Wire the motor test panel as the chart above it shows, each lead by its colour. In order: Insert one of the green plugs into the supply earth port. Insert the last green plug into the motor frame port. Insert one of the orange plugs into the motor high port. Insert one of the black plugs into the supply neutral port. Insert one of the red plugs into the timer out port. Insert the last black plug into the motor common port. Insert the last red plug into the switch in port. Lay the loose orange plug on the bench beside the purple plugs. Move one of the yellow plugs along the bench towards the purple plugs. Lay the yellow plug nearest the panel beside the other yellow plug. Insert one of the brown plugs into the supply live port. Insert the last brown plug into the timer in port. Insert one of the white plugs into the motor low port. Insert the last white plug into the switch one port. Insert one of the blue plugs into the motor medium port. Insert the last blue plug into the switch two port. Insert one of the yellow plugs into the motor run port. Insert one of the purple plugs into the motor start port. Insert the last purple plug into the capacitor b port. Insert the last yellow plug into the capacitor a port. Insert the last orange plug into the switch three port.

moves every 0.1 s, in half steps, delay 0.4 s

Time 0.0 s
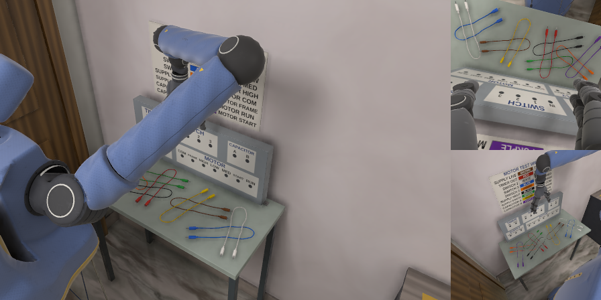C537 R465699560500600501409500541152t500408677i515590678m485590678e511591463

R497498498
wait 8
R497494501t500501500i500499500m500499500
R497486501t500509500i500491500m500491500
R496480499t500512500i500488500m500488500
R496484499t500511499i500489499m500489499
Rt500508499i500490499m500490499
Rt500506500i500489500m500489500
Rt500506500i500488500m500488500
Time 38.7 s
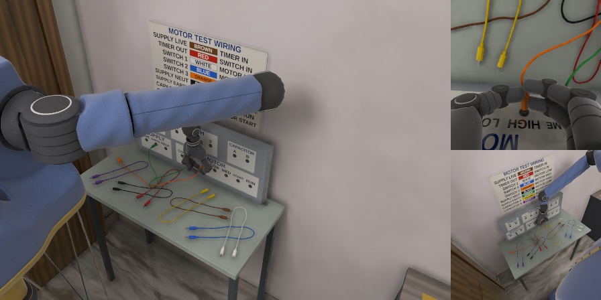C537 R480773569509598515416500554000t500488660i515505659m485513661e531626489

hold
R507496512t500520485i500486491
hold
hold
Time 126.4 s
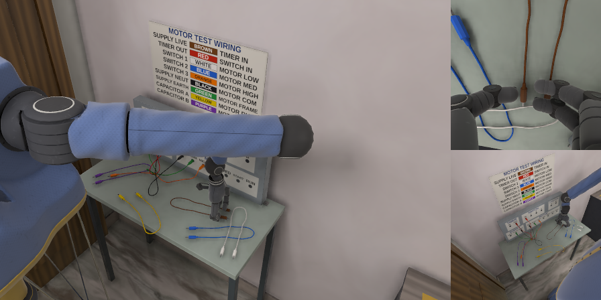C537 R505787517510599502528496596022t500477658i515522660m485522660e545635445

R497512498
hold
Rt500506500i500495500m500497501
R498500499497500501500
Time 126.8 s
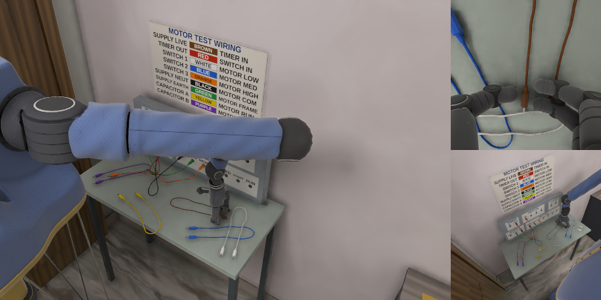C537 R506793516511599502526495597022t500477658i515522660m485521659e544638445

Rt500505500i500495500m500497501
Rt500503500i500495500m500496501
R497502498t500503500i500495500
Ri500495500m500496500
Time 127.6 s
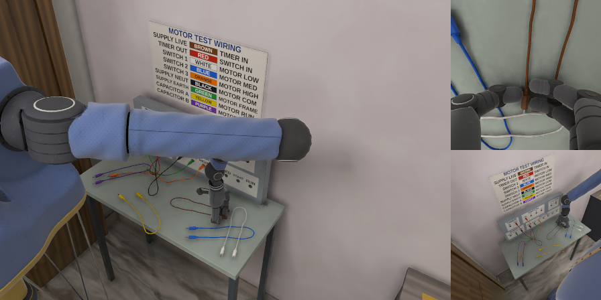C537 R506793517511599502526495596008t500485658i515513660m485516660e544638445

Ri500494499
Rt500503499i500498498m500499500
Rt500504498i500499498m500497499
Rt500504498i500499498
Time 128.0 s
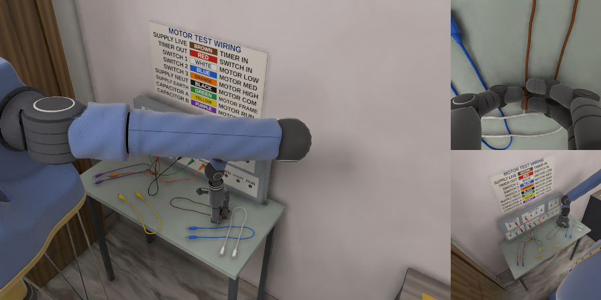C537 R506793516511599502526495596004t500485659i515508661m485514659e544638445

R498498496t500504498i500497498
R498490496m500497499
R498478499499496502500t500505498i500496498m500496499
R497464501500492500500t500505497m500495498
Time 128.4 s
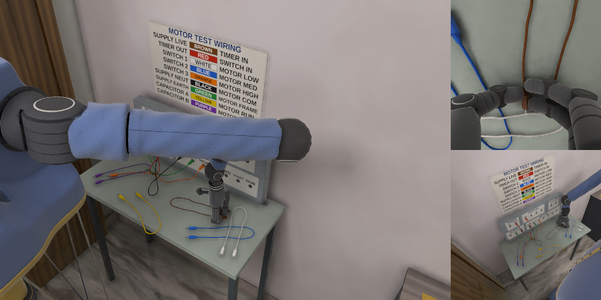C537 R506793516511599502526495596003t500485658i515507660m485514659e544638445

R496458499500490500500t500506497i500495497e502478489
R496462499500490500500m500494497
R498474499498492499500t500507496i500494497
R498488499m500493497
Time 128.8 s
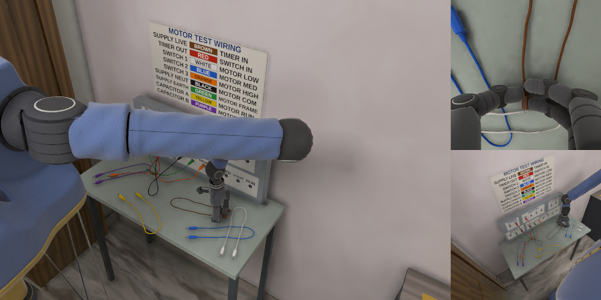C537 R506789516511599502523495597003t500486658i515507660m485514660e545636443

Rt500508496
Rt500509495i500493496
Rm500492496
R491492496500496500500t500510495i500492496m500491496
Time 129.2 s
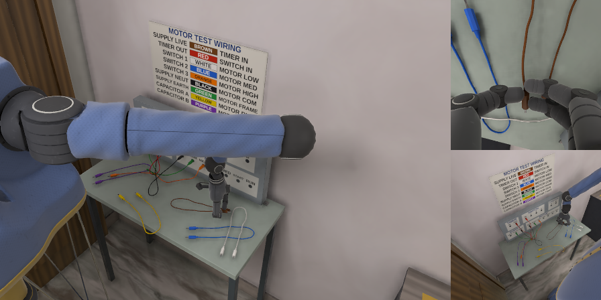C537 R506783516511599503517496598002t500486659i515506660m485514660e545633442

R477482491500486500500t500510494
R459470486500476500500i500492495m500490495
R438458482500464500500t500511493i500491495
R421448480500454500500t500512493m500489495e504500481
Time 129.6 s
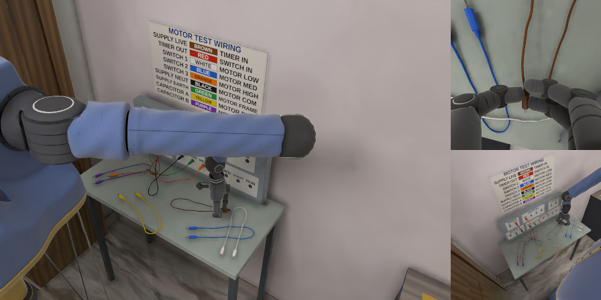C537 R505783516511599502516496599002t500486659i515506660m485514660e545632442

R408442478500446500500i500490494e500502490
R398444486498450499500t500513492m500488494
R392450506498464499500i500490494
R390464526497480501500t500514491i500489493e483498607
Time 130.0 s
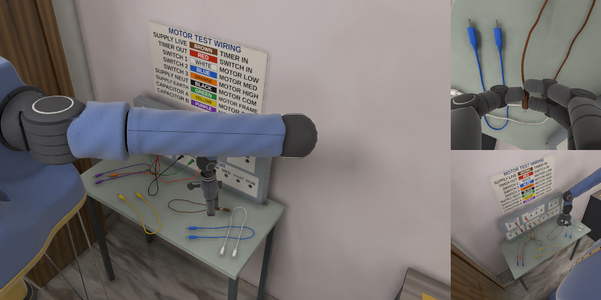C537 R495776513510599505495496600002t500486659i515506660m485514660e546631440

R392478545m500487493
R398488557497500501500t500515490
R404494563i500488493m500486493e451508639
R411498563498500499500i500489493
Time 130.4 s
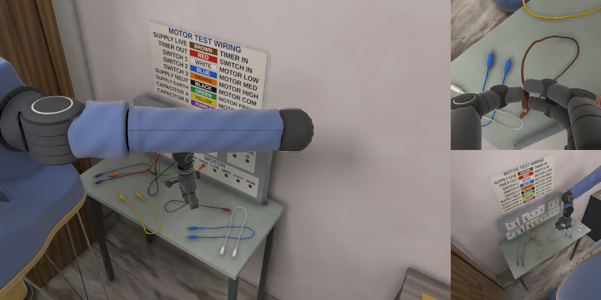C537 R469764513508599508462496592001t500486659i515505660m485514661e543631455

R420498557e448500612
R428498552i500489493e448490598
R422498558500500500500t500516490i500488493m500486492e442500596
R412498566i500489493e430510600
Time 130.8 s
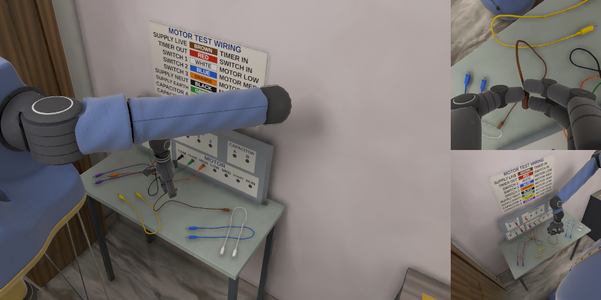C537 R448763527508599506462497592001t500486659i515505660m485514661e532632487

R405498571497500501500e422510600
R404496573i500488493e417508593
R404498570e415512585
R404498570i500488492e416514576
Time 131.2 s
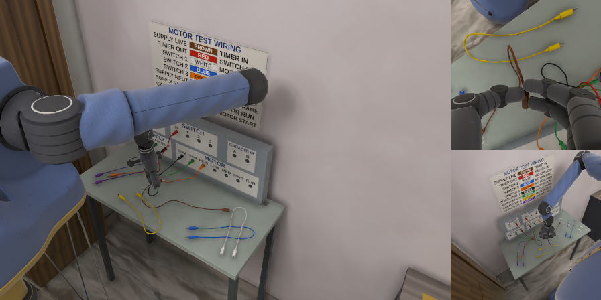C537 R431764540509599506462498592001t500486659i515505660m485514661e517632511

R405498571500494500500e417508572
R410498574500486500500e414508565
R422498585500478500500e421484560
R443502597502470501500e431478547
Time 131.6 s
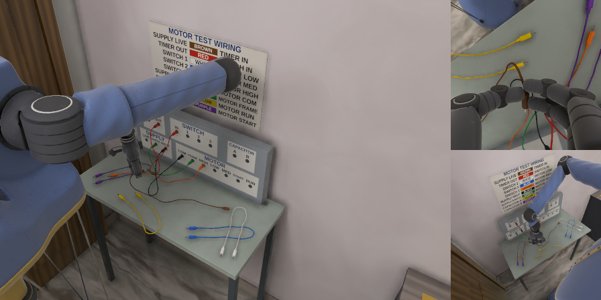C537 R409764556509600504462499592001t500486660i515505660m485514661e496634532

R475502607502464501500t500518488i500486491m500484491e456484528
R509502610502460501500t500520486i500485490m500482490e479488513
R530502608503460502500t500521485i500484489m500481489e495486504
R539506602503464502500
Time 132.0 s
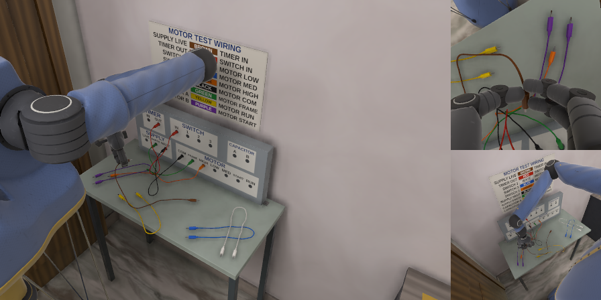C537 R392764575509600505447500585001t500486660i515505660m485514661e477631546

R539514585503472499500
R533518566503482499500t500521485
R523522547
R519520532e493512503
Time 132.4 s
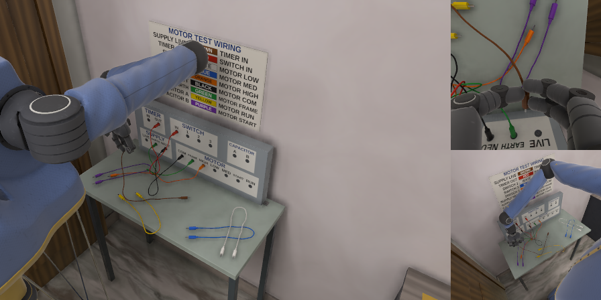C537 R397766599506600507425500566000t500487660i515504660m485514661e474628548

R513512516
Rt500519487i500486491m500483491
Rt500516489i500488492m500485492
hold
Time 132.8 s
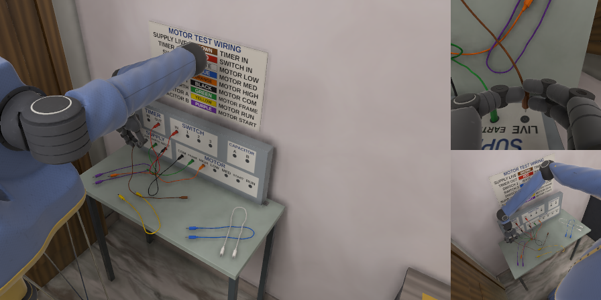C537 R402771611506600507420500560000t500487660i515504660m485514661e472630549

hold
R499496504502500497500
R505496511505498496500
R505498511505498496500
